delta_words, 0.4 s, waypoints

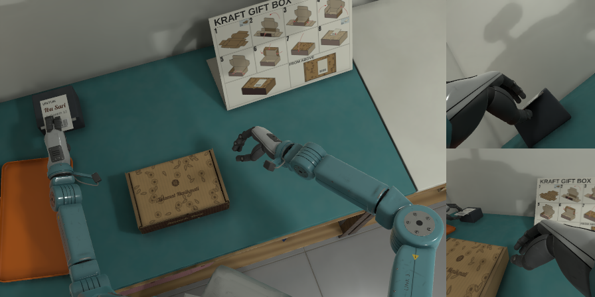R 43 1199 480, -66 74 -13, -18 1 98, 12, tips 15 33 124, 21 60 125, 4 61 125. L -460 1256 579, -25 58 78, 18 82 -55, 27, tips 15 -25 125, 21 -68 125, 4 -68 125. Base. Camera 1338, 0 93 38, 100 0 0

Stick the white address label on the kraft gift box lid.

Rt500500500i500500500m500500500 L right 0 close 15t500491500i500508500m500508500 B500500500
